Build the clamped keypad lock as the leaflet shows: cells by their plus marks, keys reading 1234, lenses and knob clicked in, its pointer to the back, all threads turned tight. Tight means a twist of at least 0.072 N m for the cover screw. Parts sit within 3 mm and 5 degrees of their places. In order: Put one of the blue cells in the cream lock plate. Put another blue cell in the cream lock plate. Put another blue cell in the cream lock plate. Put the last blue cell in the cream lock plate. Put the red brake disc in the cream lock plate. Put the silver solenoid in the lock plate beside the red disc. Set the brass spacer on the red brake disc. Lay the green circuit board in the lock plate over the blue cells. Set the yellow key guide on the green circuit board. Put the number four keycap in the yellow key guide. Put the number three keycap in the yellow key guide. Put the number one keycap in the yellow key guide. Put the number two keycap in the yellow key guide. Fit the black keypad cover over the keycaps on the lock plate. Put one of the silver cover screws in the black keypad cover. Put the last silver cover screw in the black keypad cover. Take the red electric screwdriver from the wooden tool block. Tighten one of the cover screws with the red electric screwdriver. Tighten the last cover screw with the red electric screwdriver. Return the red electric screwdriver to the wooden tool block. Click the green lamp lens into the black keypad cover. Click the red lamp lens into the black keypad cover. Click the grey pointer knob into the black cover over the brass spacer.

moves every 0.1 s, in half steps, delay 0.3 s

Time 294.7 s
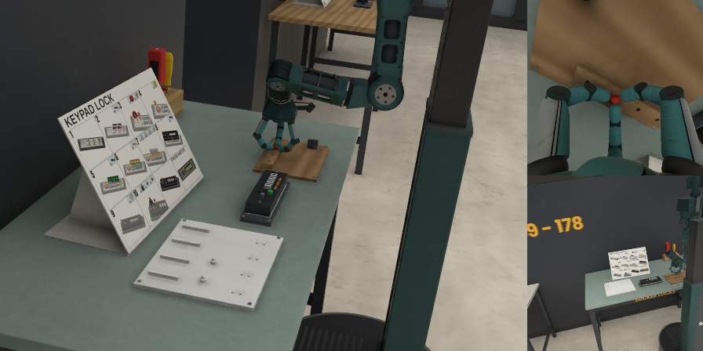C524 R520680703500600500484500401016t500484637i514508637m486508637e583624678

Rt500503497i495497496m505497496
hold
hold
R500492500
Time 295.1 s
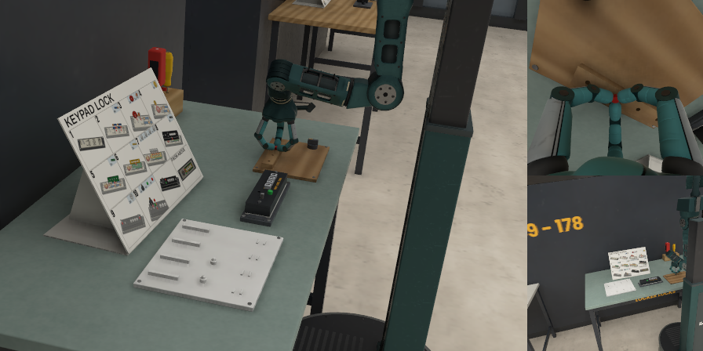C524 R520680703500600500484500401009t500487636i511506636m489506636e583624678

R499482499
R498470493500498500500
R498462484500492500500
R496466458500480500500
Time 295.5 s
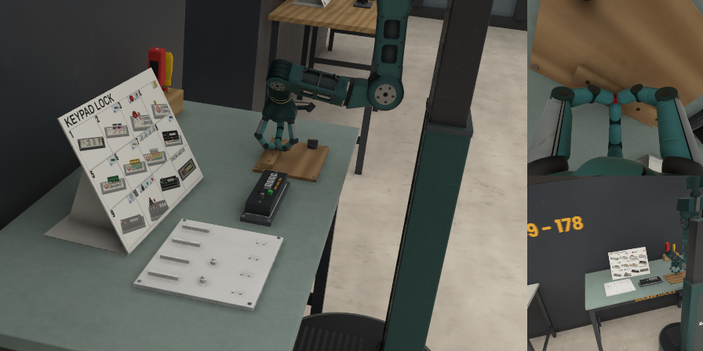C524 R520680703500600500484500401007t500488635i510506636m490506636e583624678

R490480430500470500500
R485490403499458499500
R483494387499450499500
R483494379499446499500
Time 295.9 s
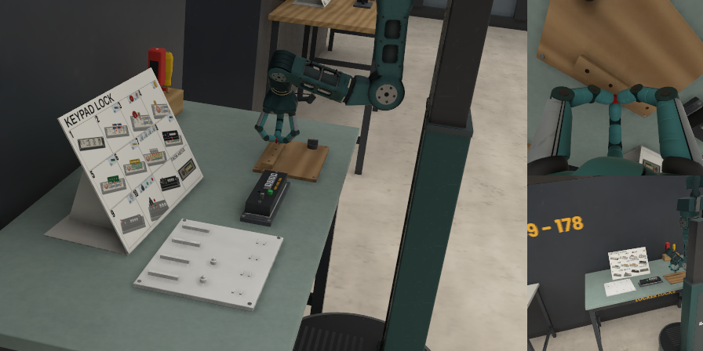C524 R519673698500600500491500400007t500488635i510506636m490506636e583624679

R482496377499448499500
R482496377497450500500
R483496379497454500500
R484494377497458500500
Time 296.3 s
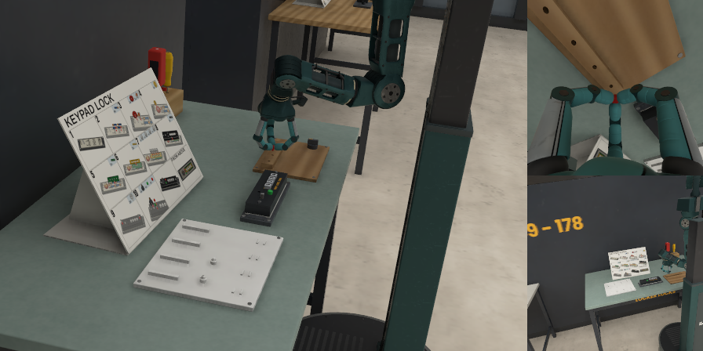C524 R516671676500600501525501403007t500488635i510506636m490506636e581624682

R483494376499464499500
R482496377499468499500
R483496384497472500500
R486498404497480500500
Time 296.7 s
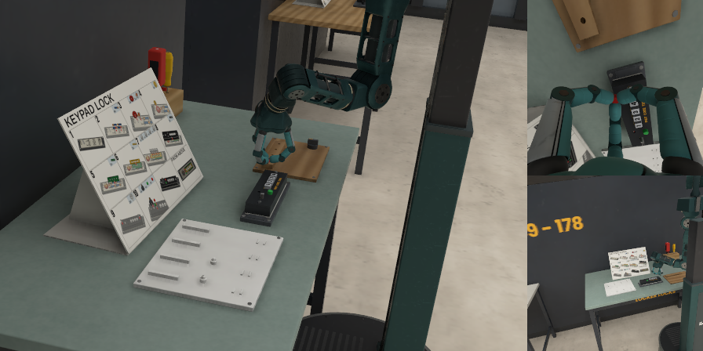C524 R512670651500600501555501417007t500488635i510506636m490506636e572624677

R490502430497486500500
R495516462
R498526484
R500520497
